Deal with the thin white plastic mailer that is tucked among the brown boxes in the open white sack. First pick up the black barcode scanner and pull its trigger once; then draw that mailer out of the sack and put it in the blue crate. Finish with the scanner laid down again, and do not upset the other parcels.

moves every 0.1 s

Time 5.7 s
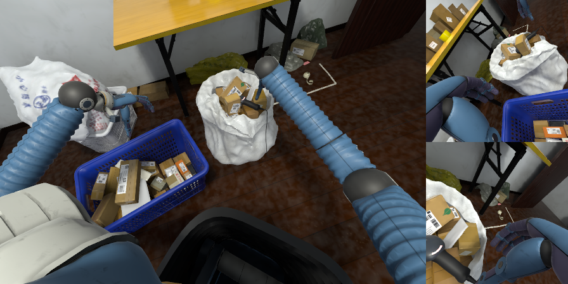C556 R543663424487598512561499579069t515496643i523580642m506581642r490581637e591633289 L414633366500600500454500411116t515527639i523389642m506389642r489388637e330616255

R487516512502503503500t500506499i500497500m500496500r500496500e503483513
R494506506i500497500e502488508
R498502501501501501500t500504501
Rt500504500
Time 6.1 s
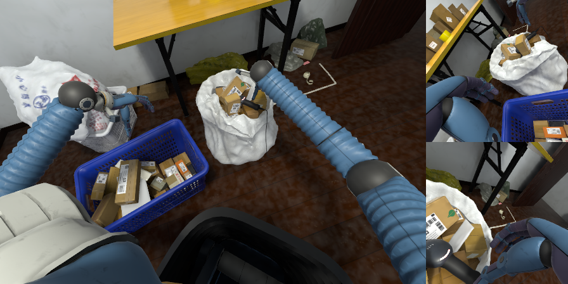C556 R540666427486598514563498578061t515501643i523577642m506577642r490578637e593628292 L414633366500600500454500411116t515527639i523389642m506389642r489388637e330616255

Rt500504500
Rt500501500i500498500m500499500
Rt500505501i500496499m500498499
Rt500501500i500501500m500501500
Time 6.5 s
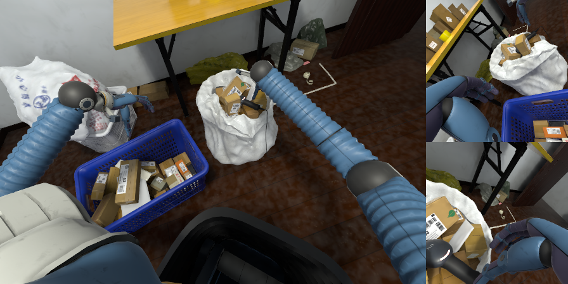C556 R540666427485598514563498578053t515507644i523575642m506576642r490578637e593628292 L414633366500600500454500411116t515527639i523389642m506389642r489388637e330616255

R500496499i500502500m500501500
hold
hold
R501497499t500499500
hold
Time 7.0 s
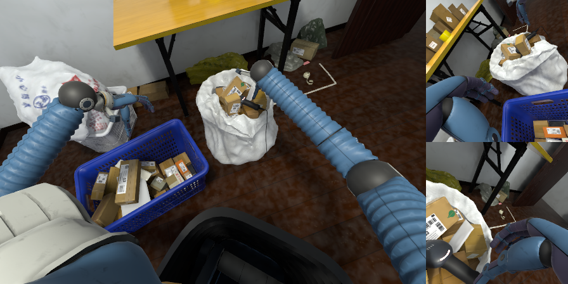C556 R540666427485598514563499578056t515506644i523577642m506577642r490578637e593628292 L414633366500600500454500411116t515527639i523389642m506389642r489388637e330616255

R500499499t500501500i500499500m500499500r500499500
R496506501500499500500t500501500e498494505
R492515504499499500500e498488510
R489523508499499501500e495483514
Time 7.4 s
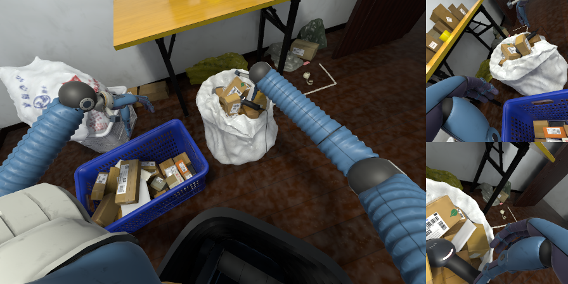C556 R538669428485598513562499578054t515507644i523576642m506576642r490577637e593626294 L414633367500600500454500411116t515527639i523389642m506389642r489388637e330617255

R485530509498499502500e491483515
R489528507499499501500e491484514
R493526503e493489510
R498522501e496491507
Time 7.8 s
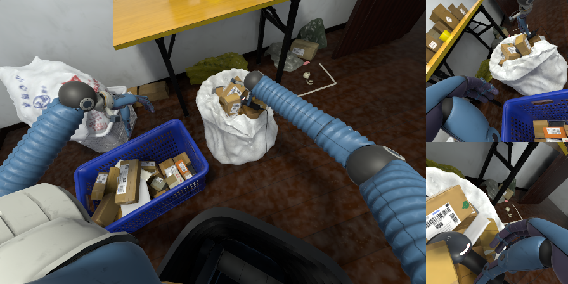C556 R534682430484598511561501579054t515507644i523576642m506576642r490577637e591620299 L414633366500600500454500411116t515527639i523389642m506389642r489388637e330616254

R500519500t500501500i500499500m500499500r500499500e497491507
R501515499t500505500i500495500m500495500r500495500e497493505
R501511499t500508500i500492500m500492500r500492500e495496504
R500505499t500506500i500490500m500490500r500490500e495498503
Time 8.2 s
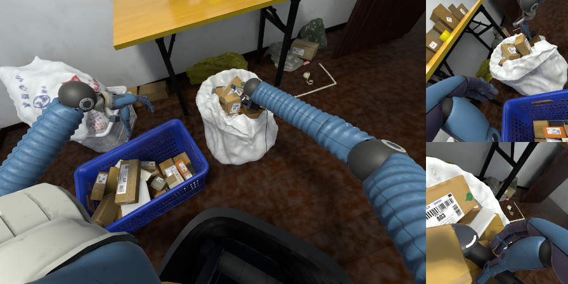C556 R534690431484598511561501579044t515512644i523572642m506571642r490572637e591616300 L414633366500600500454500411116t515527639i523389642m506389642r489388637e330616254

Rt500499500i500495500m500495500r500495500
Rt500501500i500499500m500499500r500496500
Rt500508501i500498499r500497500
Ri500498499r500497500
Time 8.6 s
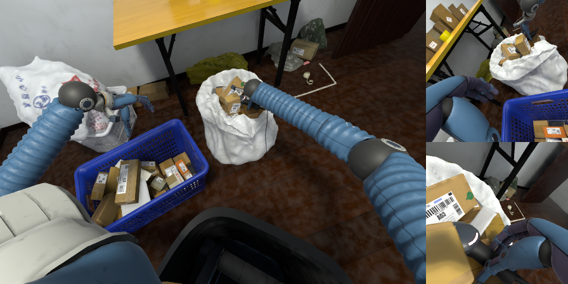C556 R534691431484598511561501579037t515515644i523566642m506567642r490566638e592616301 L414633366500600500454500411116t515527639i523389642m506389642r489388637e330616255

Rm500499499r500498499
Rt500507500i499496499r500497499
Rt500508500i499495499m500498499
Rt500509500i499494499
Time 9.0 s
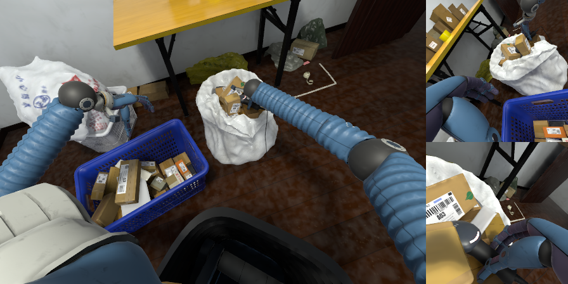C556 R534691431484598511561501579034t515518645i523567642m506567641r489566638e592616301 L414633366500600500454500411116t515527639i523389642m506389642r489388637e330616255

Rm500498500
R500497499t499510500i500493498m500497499 L502498500t500499500i500502500m500501500r500501500
R501489500t499511500e501491505 L510497503502500498500t500496502i500505500m500505500r500505500
R502480500t499512500i499492497r500496499e507481508 L519497508505500495500t500493502i500508500m500508500r500508500
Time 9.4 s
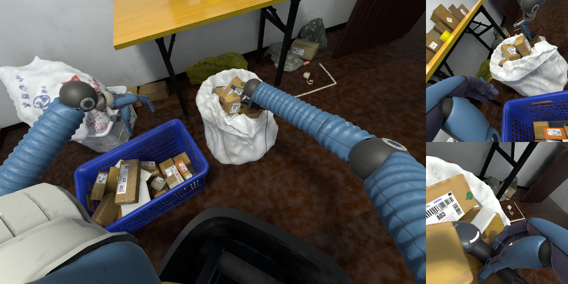C556 R534689431484598511561501579033t515519645i523567642m506566642r489566638e592615301 L416633367501600501454501411116t515525639i523392642m506391642r489390637e330617255

R503472500t500513500i499491497m500496499e509480507 L531496513508501491500t500491502i500510500m500510500r500510500
R503468499t500514501e508484505 L540496517510501489500t500489501i500510500m500511500r500510500
R504462498t500515501i499490497e510486503 L544496520512501488500t500491503i500510500m500511500r500511500
R505457496t500516501i499489497r500495498e513485502 L546496521512501487500t500488501i500510500m500511500r500511500
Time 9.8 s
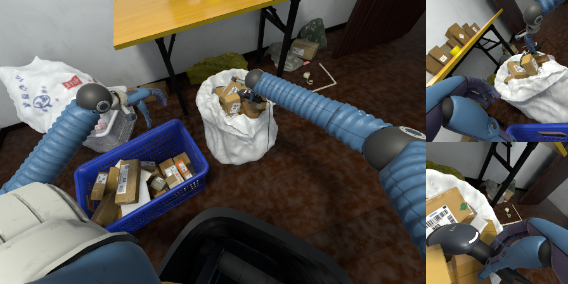C556 R535677430484598511561501579031t515520645i523566642m506566642r489566638e598607303 L432632375516598514455520413094t515514642i523404642m506405642r490404637e335625261

R507452496t500517499m500495498e514483502 L547497521512501487500i500511500m500510500r500511500
R507450495499500501500t500517499i499488496e514481503 L547497521512501487500t500496497i500505500m500505500r500505500
R507448493498501502500t500519499i499487496e513480503 L547497521512501486500t500502498i500504500m500503500r500503500
R505449491497503503500e510481503 L547497521512501486500t500500497e541543510
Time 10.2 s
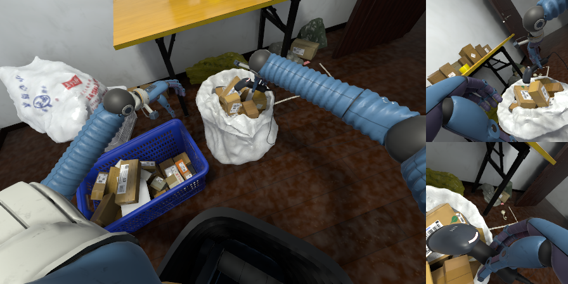C556 R538659429483598511561502579031t515520645i523566642m506566642r489566637e606599303 L450631384532591528458540418080t515509645i523414642m506413642r490413637e347638268

R503450488494506505500t500521499i499486495m500494498e505482504 L547497521512501487500t500497498e545543509
R501455485491508506500t500522499r501495499e502484505 L547498521512501487500t500497500m500501500e548541509
R499462485491509507500t500523499i499485495e498488506 L547499522512501487500t500495501e549539508
R498470486491509507500t500524499m500493497 L547499521512501486500i500502500m500502500e550536508
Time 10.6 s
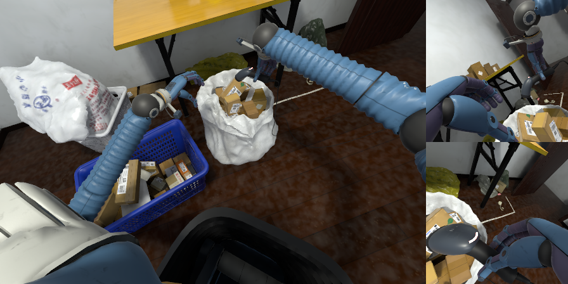C556 R538638423475597502569516570031t515520645i523566642m506566642r490566638e609592305 L474630396551575543468562429075t515505642i523415642m506415642r490414637e367656273

R499478489492508506500t500525499i498484494r500494498 L547498521513501487500t500499500i501500500m500501500e551532508
R499484492495505504500t500526499i498483494m500492497 L547498522512501487500t500499500i500499500m501500500e550528509
R499490495497502502500t500527498 L547497522512501487500i500499500m500499500e548522512
Rt500528498i498482493 L547499521512501487500e545518514
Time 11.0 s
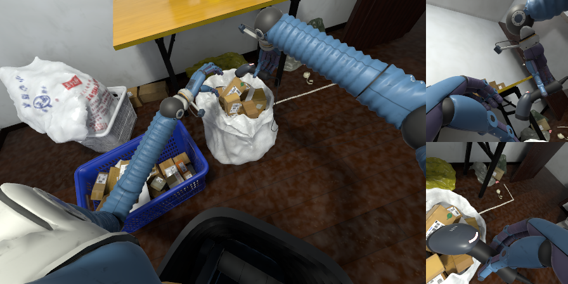C556 R537632419470595497573526563030t515521645i523566642m506566642r489566638e608590305 L492629405563558552479577440072t515502642i523415642m506416642r490414637e388668277

Rt500529498i498481493m500491497 L546499521511501487500e541514516
Rt500531498r501493498 L543499520511501488500e536509518
L534498515509501491500e527505517
Rt500531497i498480492 L523498510506501494500
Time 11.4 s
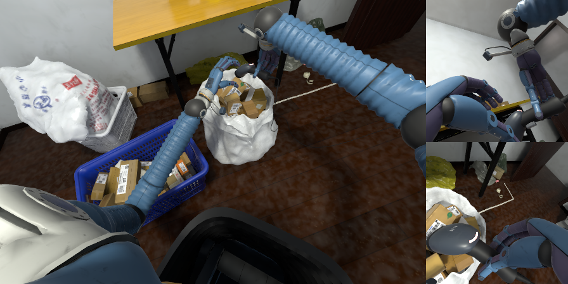C556 R536632419469595496573526563029t515522646i523567642m506566642r490566638e608590305 L513628415573535559494589455072t515502642i523415642m506415642r490414637e403673283

L512498505503500496500
hold
L500498499500500500500
hold
